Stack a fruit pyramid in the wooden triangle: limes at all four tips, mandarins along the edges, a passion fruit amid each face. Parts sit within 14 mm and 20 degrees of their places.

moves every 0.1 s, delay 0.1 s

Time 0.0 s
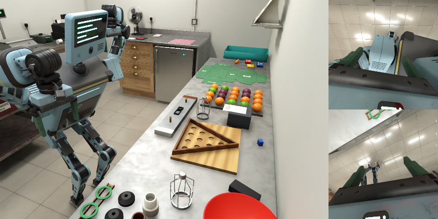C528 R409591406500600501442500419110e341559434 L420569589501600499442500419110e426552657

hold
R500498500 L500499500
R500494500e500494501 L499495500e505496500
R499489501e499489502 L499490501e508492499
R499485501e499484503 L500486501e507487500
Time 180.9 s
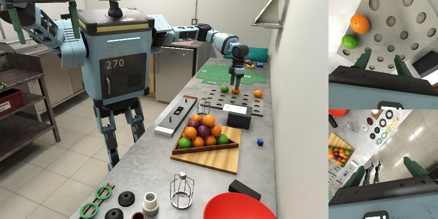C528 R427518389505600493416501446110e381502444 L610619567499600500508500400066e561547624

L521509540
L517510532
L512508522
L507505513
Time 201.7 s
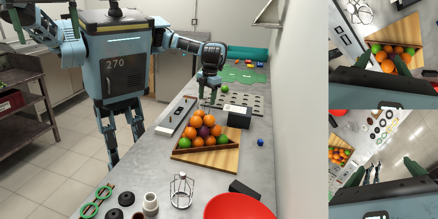C528 R427518389505600493416501446110e381501444 L551603485499600500553501415067e568565561

L525503551e510493554
L525503551501500501500e507490555
L525503551
L525505551501501502500
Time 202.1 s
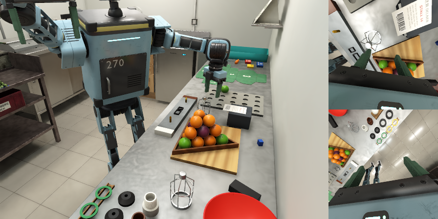C528 R427518389505600493416501446110e381501444 L560604505498600501553502415067e571563579

L525507550
L524511550
L525512550
L525512549501500501500
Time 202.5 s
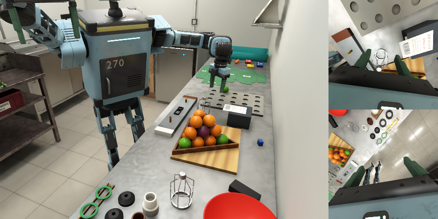C528 R427518389505600493416501446110e381502444 L573608529496600501552503415067e568556607

L524512549
L524513550500500501500
L524513550500500501500
L524512550501501501500
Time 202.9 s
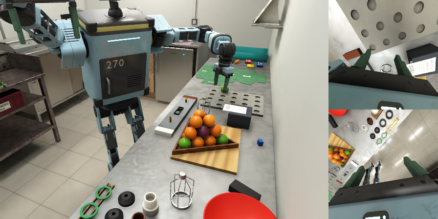C528 R427518389505600493416501446110e381502443 L582613548495600502552504415067e563549620

L525512550
L525512549
L524512549500500501500e488489515
L523513548e490494512
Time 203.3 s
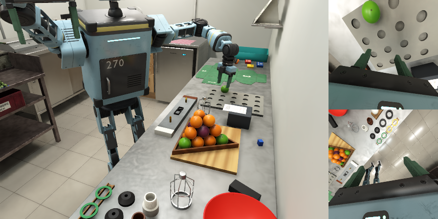C528 R427518389505600493416501446110e381502444 L594619572494600502551505414067e555540632

L521513542
L517512535
L512508524501500500500
L507505514
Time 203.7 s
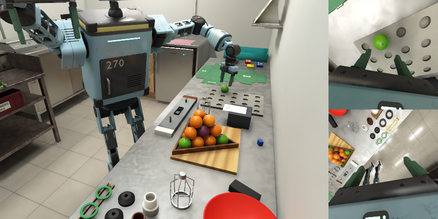C528 R427518389505600493416501446110e381502443 L602624590493600502551505414067e553539634

L503503506
hold
hold
hold
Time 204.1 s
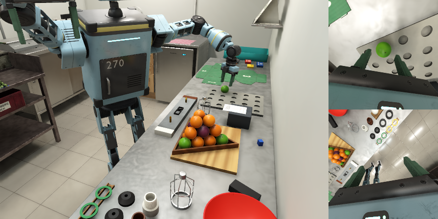C528 R427518389505600493416501446110e381502443 L604625592493600503551506414067e553539634

L500504500
L499509500500500500497
L499516500
L499522500500500500494
L499523500
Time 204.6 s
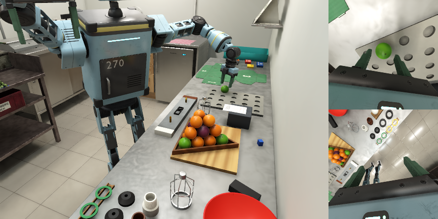C528 R427518389505600493416501446110e381502443 L604630592493600503551506414060e555540632

L499519500500500499497
L499513500
L499508500
hold
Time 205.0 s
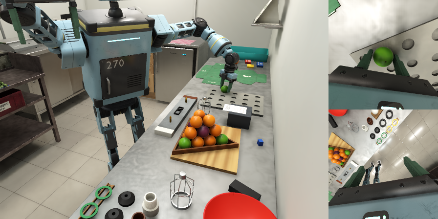C528 R427518389505600493416501446110e381502443 L603637592494600503551506414057e556542631

hold
L500500500500500500460
L500500500500500500460
L500500500500500500490
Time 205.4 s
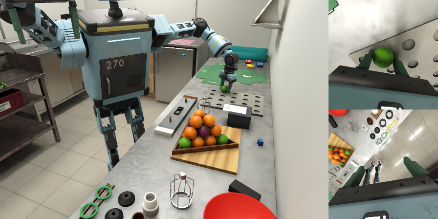C528 R427518389505600493416501446110e381502443 L603638592494600503551506414052e556542631

L500500500500500500490
L500500500500500500490
L500500500500500500490
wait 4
L500493500
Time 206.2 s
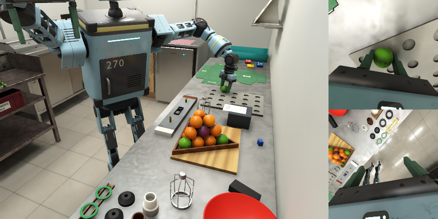C528 R427518389505600493416501446110e381502443 L603638592494600503551506414050e556542631

L500485500
L501472500
L499462497
L494460485
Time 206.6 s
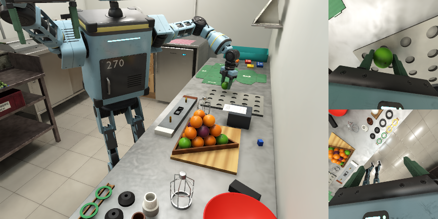C528 R427518389505600493416501446110e381502443 L603627592494600503551505414050e553538634

L487466471
L481475459500501500500
L478483453
L477487450499500499500
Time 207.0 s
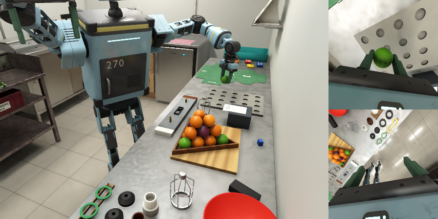C528 R427518389505600493416501446110e381502443 L597616578494600503551505414050e553537634

L477487450
L477487450
L477487450
L477487450499500499500
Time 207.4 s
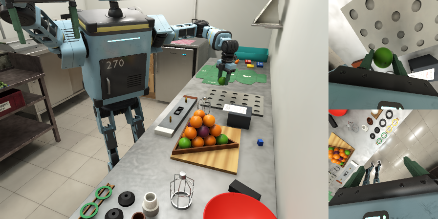C528 R427518389505600493416500446110e381502443 L585610554495600502551504414050e561546624

L477487450
L477487450e517520461
L477487450
L478486449499500499500
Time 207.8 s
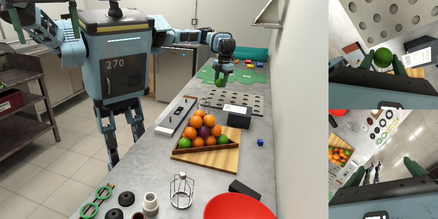C528 R427518389505600493416500446110e381502443 L576605535496600502551503414050e566553612

L477488450
L477486450499500499500
L476486450
L476487451500500499500
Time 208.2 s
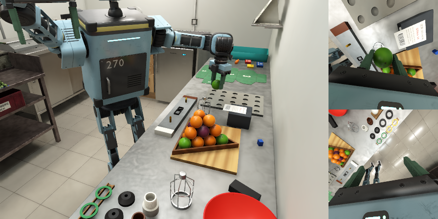C528 R427518389505600493416500446110e381501444 L566599514497600501551502414050e571560591

L477488450e499497446
L477487450499501499500e496488448
L477486450e494482450
L477487451499500499500e490484450
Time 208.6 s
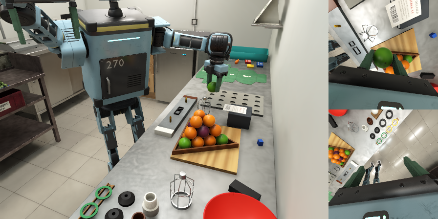C528 R427518389505600493416500446110e381501444 L555592489498600500550501414050e569557562

L477488451e486483451
L477487450499500499500e482481452
L477490452e478485454
L479499458e478494460
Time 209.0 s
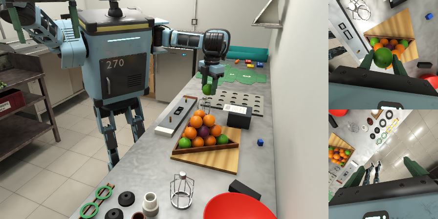C528 R427518389505600493416500446110e381501444 L546588471499600500551501414050e564551546

L484504464
L490507476499500499500
L494505486
L497502494
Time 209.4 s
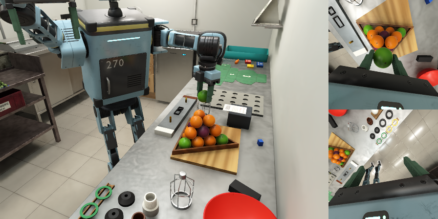C528 R427518389505600493416501446110e381501444 L540590457500600500551500414050e554550530

L499501499
hold
hold
L500505500
L500512500
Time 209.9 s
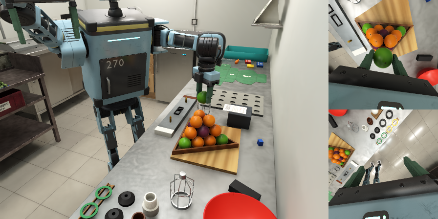C528 R427518389505600493416501446110e381501444 L539590456500600499551500414050e554550530

L500521499
L500525499
L500525499
L501521499500500500500
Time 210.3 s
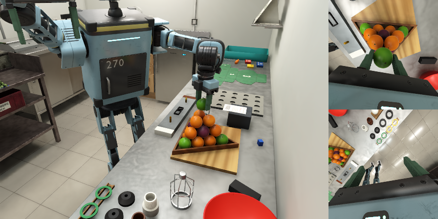C528 R427518389505600493416501446110e381501444 L539599456500600500551500414050e554554530

L500515500
L500509500500500500516
L500504500
L500502500
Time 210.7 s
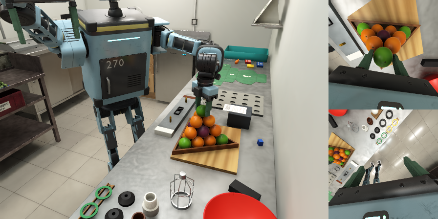C528 R427518389505600493416501446110e381501444 L540605456500600500551500414066e554558531

L500501500
hold
hold
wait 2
L500495500
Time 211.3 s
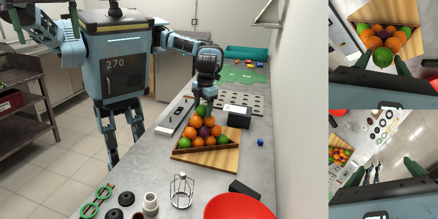C528 R427518389505600493416501446110e381501444 L540605456500600500551500414066e554558531

L500488500500500500540
L500476500500500500540e501485498
L498467501501500500536
L490465509
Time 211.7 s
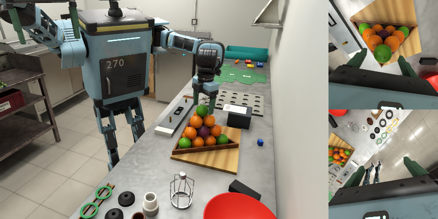C528 R427518389505600493416501446110e381501444 L539596456500600500551500414103e554553530

L479471519
L471480527e510493513
L466488531e511488515
L469494529e509489513
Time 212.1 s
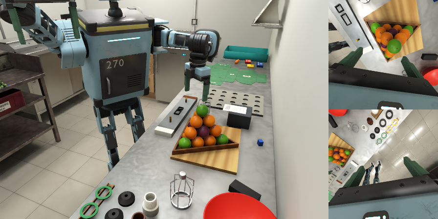C528 R427518389505600493416501446110e381502444 L530587465500600500551500414110e556550533

L474495523500500501500e505494509
L482498516
L490499510
L496500505
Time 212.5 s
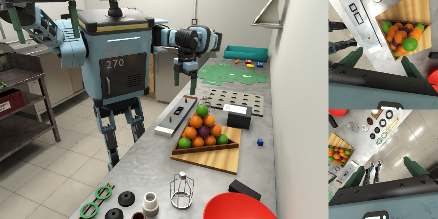C528 R427518389505600493416501446110e381501444 L520585474500600500551500414110e559547537

hold
hold
hold
hold
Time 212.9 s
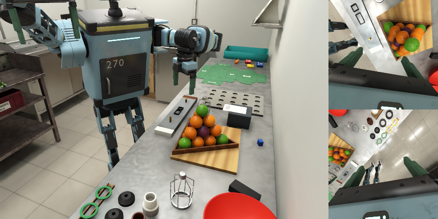C528 R427518389505600493416501446110e381501444 L519585474500600500551500414110e559547537

hold
hold
hold
hold
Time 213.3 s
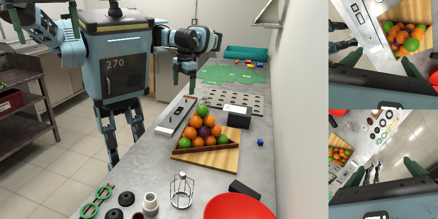C528 R427518389505600493416501446110e381501444 L519585474500600500551500414110e559547537

done
